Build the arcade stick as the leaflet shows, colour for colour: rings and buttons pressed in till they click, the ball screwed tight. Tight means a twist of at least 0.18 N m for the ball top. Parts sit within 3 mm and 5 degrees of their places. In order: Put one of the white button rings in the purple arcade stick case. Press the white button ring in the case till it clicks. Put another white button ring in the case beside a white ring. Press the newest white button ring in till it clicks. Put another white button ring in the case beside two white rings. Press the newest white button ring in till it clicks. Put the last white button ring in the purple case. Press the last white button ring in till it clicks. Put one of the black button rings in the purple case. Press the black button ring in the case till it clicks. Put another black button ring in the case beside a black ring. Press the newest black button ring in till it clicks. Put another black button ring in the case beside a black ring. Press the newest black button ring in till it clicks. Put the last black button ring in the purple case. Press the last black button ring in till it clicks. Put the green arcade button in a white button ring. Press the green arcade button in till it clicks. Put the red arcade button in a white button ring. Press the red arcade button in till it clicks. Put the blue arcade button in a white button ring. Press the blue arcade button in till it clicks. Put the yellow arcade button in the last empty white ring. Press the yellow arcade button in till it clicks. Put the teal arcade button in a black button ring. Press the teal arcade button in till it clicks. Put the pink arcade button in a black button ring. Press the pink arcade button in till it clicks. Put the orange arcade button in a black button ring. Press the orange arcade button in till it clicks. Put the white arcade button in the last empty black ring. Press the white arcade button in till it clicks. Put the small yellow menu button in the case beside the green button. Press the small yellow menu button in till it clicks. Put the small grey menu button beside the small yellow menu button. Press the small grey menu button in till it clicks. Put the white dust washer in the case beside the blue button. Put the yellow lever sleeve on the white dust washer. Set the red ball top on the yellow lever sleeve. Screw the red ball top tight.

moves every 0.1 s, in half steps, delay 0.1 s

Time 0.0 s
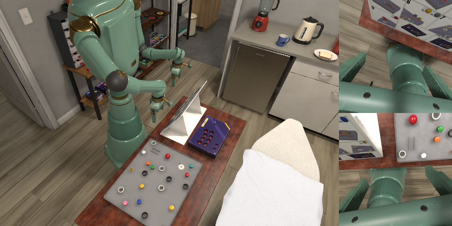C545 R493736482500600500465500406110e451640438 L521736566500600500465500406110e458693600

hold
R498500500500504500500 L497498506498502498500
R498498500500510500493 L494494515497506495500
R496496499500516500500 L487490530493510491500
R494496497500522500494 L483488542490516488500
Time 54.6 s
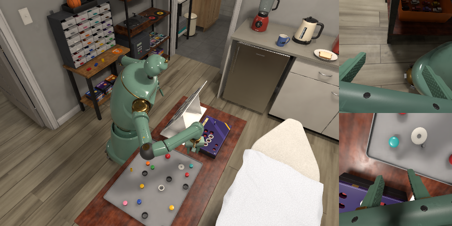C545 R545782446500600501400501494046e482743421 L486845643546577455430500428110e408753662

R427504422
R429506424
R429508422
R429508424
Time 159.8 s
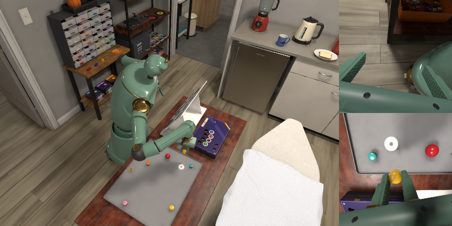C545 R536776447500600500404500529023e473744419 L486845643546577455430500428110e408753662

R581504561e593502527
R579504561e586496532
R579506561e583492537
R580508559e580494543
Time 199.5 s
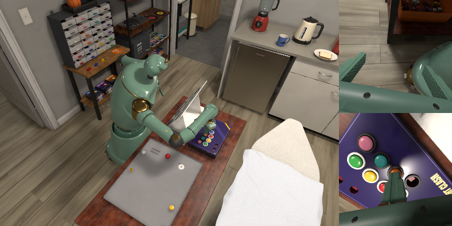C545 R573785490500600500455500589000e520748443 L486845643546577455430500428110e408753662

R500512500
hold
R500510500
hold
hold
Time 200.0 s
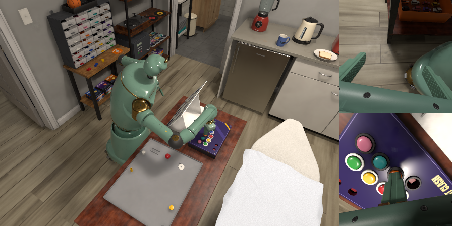C545 R573786490500600500455500589000e520749443 L486845643546577455430500428110e408753662

R498498498
R495484491500502500500
R482474471500506500500
R465472450500512500514
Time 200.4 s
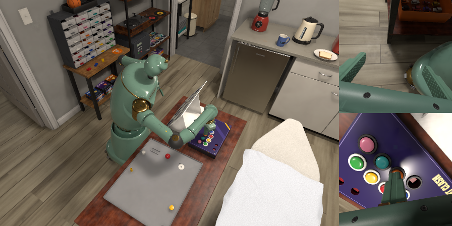C545 R572785488500600500456500590000e519748442 L486845643546577455430500428110e408753662

R449476435500518500509
R438480429500522500527
R428486430500524500500
R423492433500526500524
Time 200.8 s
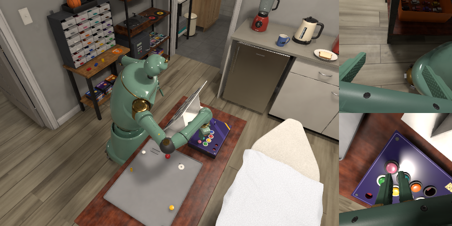C545 R561780474501600500469500595027e508745433 L486845643546577455430500428110e408753662

R421496439500530502500
R416498440500530502500
R414502442500530502500
R413504446500530502500
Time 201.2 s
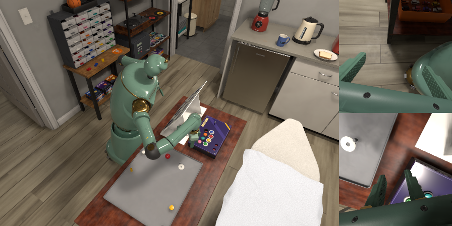C545 R543780461501600500490500600036e488745423 L486845643546577455430500428110e408753662

R413508450500530502500
R410510451500530500500
R410514457500526500500
R409516461500524502500
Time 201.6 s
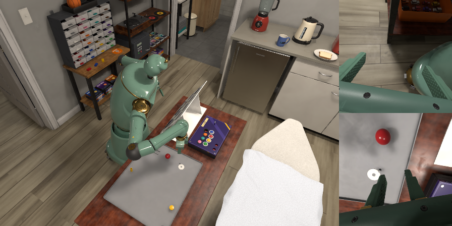C545 R525782450501600500512500599036e464741418 L486845643546577455430500428110e408753662

R418518471500520502500
R430520481500516500500
R449516488500510500500
R466512495502506502500
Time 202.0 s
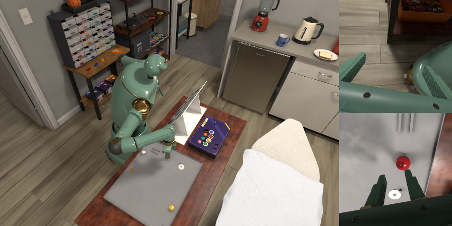C545 R508786445501600500526500597036e440735422 L486845643546577455430500428110e408753662

R482506497502504502500
hold
hold
hold
B496501501
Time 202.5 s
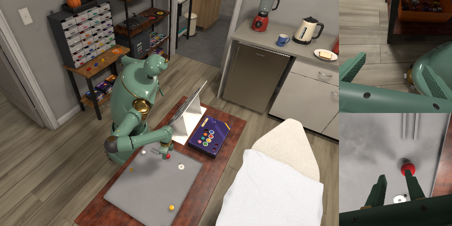C545 R505787444500600500528500596036e435734424 L486845643546577455430500428110e408753662

B486504501
B471508500
B459511500
B451514500
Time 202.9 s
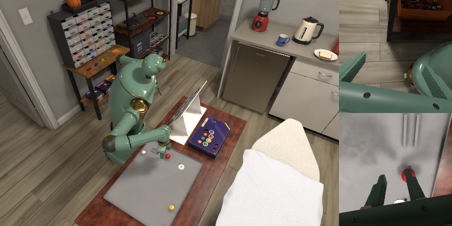C545 R499788446500600500528500596036e429734426 L480845645546577455430500428110e402753665

B448515500
B450514500
B457511500
B468508500
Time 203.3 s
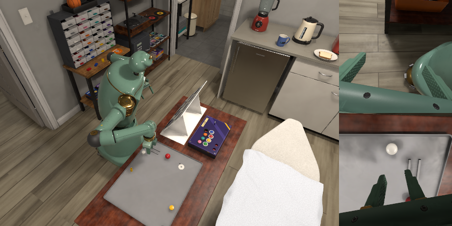C545 R478787454500600500528500596036e408734434 L458845653546577455430500428110e381753672

B483505500
hold
hold
R500500500
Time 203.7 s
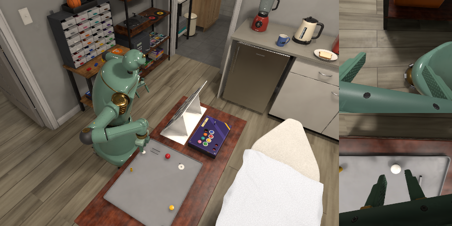C545 R469787457500600500528500596036e400734437 L450845656546577455430500428110e373753675

hold
hold
hold
hold
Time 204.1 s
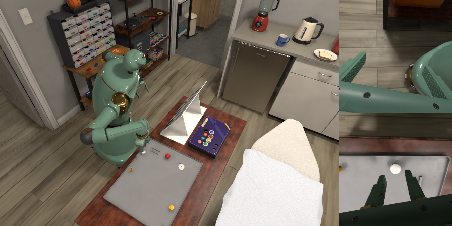C545 R470787457500600500528500596036e400734437 L450845656546577455430500428110e373753675

R500508500
R502516500
R502516500
R502512500
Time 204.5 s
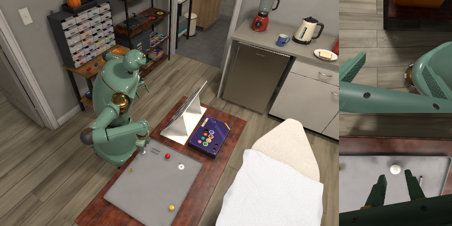C545 R470789457500600500528500596036e400734437 L450845656546577455430500428110e373753675

hold
hold
hold
R498512502
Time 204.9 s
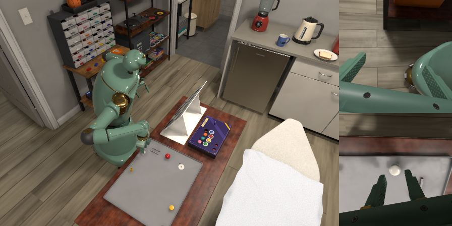C545 R470791457500600500528500596036e401735436 L450845655546577455430500428110e373753675

R496524501
R496526499
R498522500
R498516500
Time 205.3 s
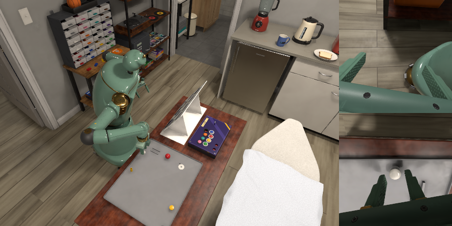C545 R470795457500600500528500596036e400735437 L450845656546577455430500428110e373753675

R498510500
R500506500
hold
hold
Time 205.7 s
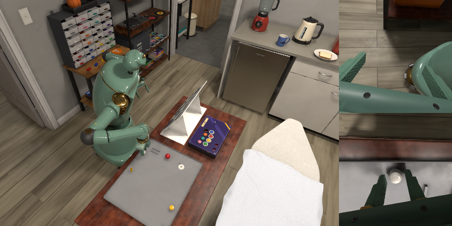C545 R470798457500600500528500596036e400735436 L450845656546577455430500428110e373753675

R498498500500502500464
hold
R500500500500500500500
hold
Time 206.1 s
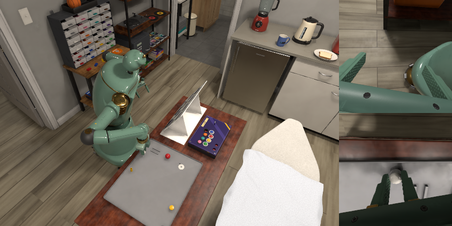C545 R470798457500600500529500596022e400735436 L450845656546577455430500428110e373753675

R500498500
R500492500
R500482500
R498470500
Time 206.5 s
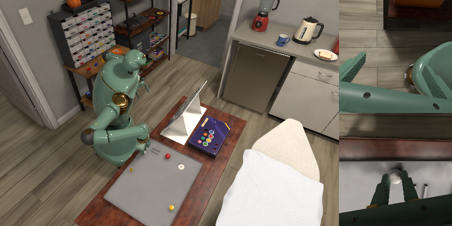C545 R470797457500600500529500596023e401735436 L450845655546577455430500428110e373753675

R498460500
R500458500e500502500
R502464500
R500480500
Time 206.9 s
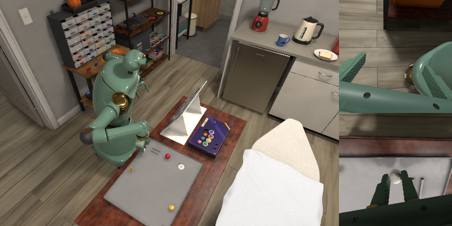C545 R470789457500600500529500596023e400734437 L450845656546577455430500428110e373753675

hold
hold
hold
B501497501
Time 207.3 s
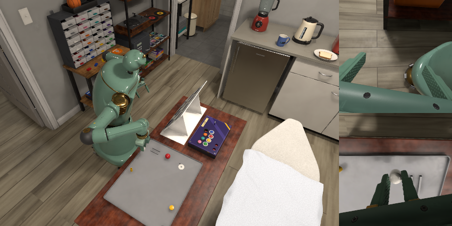C545 R470787457500600500529500596023e400734437 L450845656546577455430500428110e373753675

B505487506
B511474512
B516462518
B520453522
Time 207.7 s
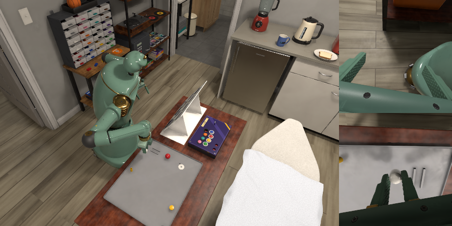C545 R475787451500600500526500597023e404734431 L451845649547577456432500427110e373753669

B522447524
B522446525
R500500500 B521449523
B519456520
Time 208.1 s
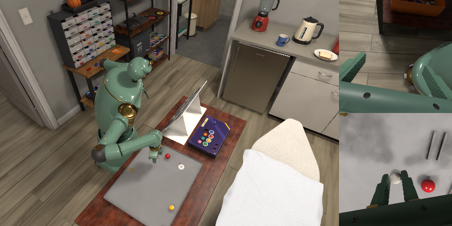C545 R492787434500600500519500598023e422734410 L453845630550577460438500422110e374753645

B515465516
B509478510
hold
hold
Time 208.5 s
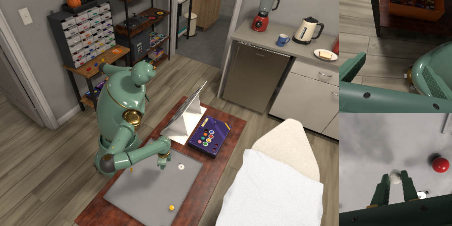C545 R502787425500600500515500599023e435734396 L455845619552577462441500419110e376753629

hold
hold
hold
hold
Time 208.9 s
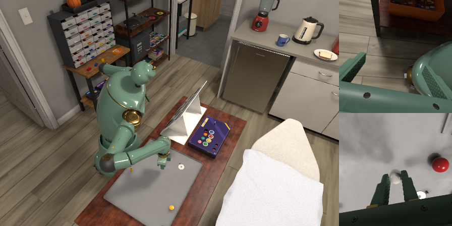C545 R502787426500600500515500599023e436734396 L455845620552577462441500419110e376753628

R509490509500502500500
R521482522500504500500
R535476536500508500500
R547474550500512500500
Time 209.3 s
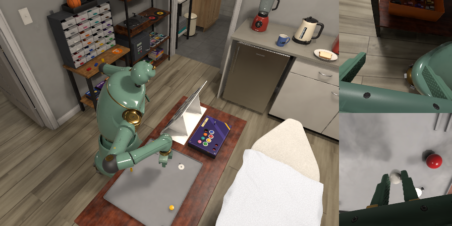C545 R505784429500600500517500598023e439735395 L455845620552577462441500419110e376753628

R561474562500518500500
R570476572500522500500
R575480577500522500500
R575484577500524500500
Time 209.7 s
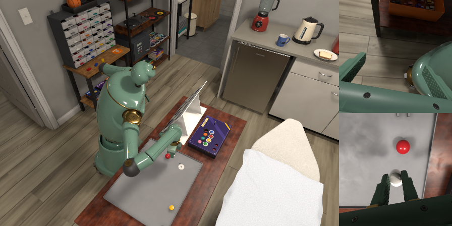C545 R518779443499600500531500595023e463741394 L455845620551577462441500419110e376753628

R575488579500526498500e623522544
R575492579500526498500e611510552
R575494577500526498500e598500556
R575496577500528498500e590492561
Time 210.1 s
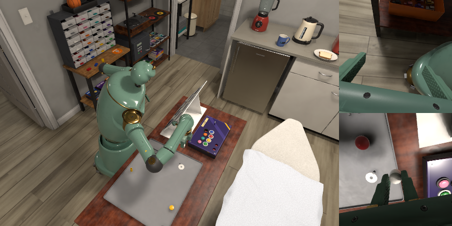C545 R535777460499600500549501587023e491746404 L455845620551577462441500419110e376753629

R575498577500528498500e579486563
R575502577500526498500e573484566
R577504577500524498500e568490571
R577506575501524496500e561498576
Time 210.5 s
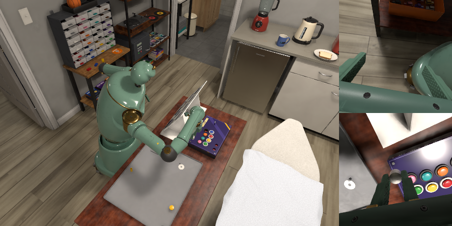C545 R551776476499600499565501576023e509743418 L455845620551577462441500419110e376753629

R575508575503524496500e554496579
R571512574502522498500e548492580
R567516565500518498500
R558516554501514496500
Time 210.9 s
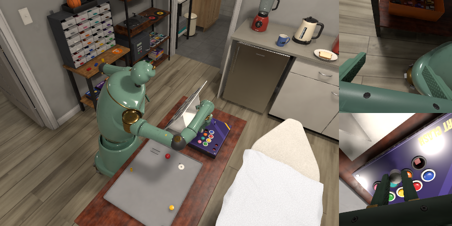C545 R567778493498600500577501563023e522742436 L455845620551577462441500419110e376753629

R542514539501508496500
R527510524500504498500
R513506510
R504502503
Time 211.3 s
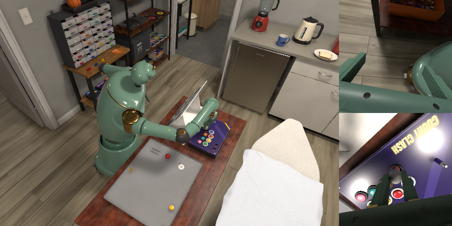C545 R575781501499600500581501559023e527742448 L455845620551577462441500419110e376753629

hold
hold
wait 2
R499498496
hold
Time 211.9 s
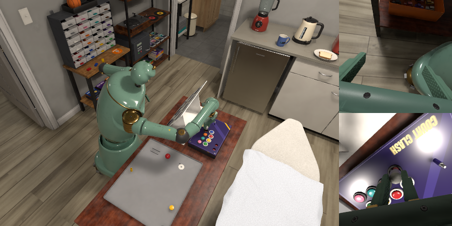C545 R575781501500600500581500559023e527742448 L455845620552577462441500419110e376753629

hold
hold
R500508500
R500516498
R500516498
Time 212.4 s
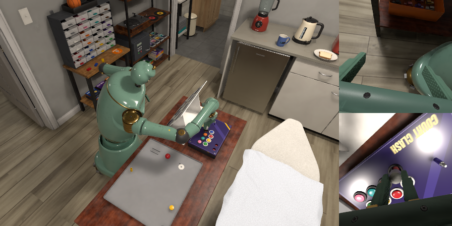C545 R575782500500600500581500559023e527743448 L455845620552577462441500419110e376753629

R500512500
R498510500
R498510500
R498510500
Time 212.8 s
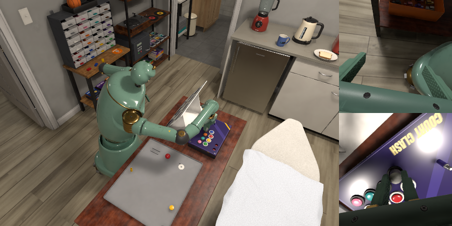C545 R575785500500600500581500559023e527745448 L455845620552577462441500419110e376753629

R500510500
R500506500
hold
R498500500
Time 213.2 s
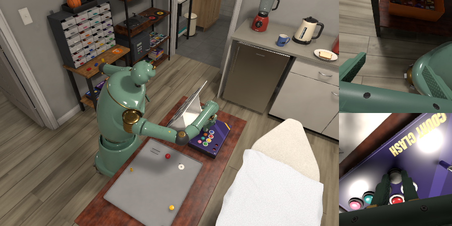C545 R575787500500600500581500559023e527746447 L455845620551577462441500419110e376753629

hold
hold
R500498500500502500514
R500498500500502500506
hold
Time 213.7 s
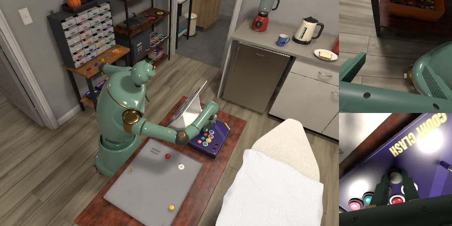C545 R575788500500600500581500558037e527746447 L455845620552577462441500419110e376753629

R498488500
R498480498
R500484498
R500492500
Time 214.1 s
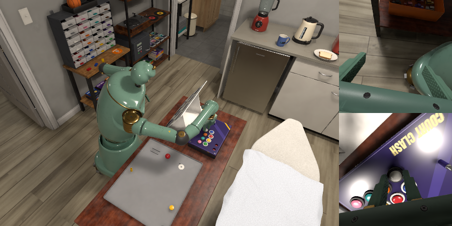C545 R575785500500600500581500558029e527745447 L455845620552577462441500419110e376753629

hold
hold
R498498500500500500471
hold
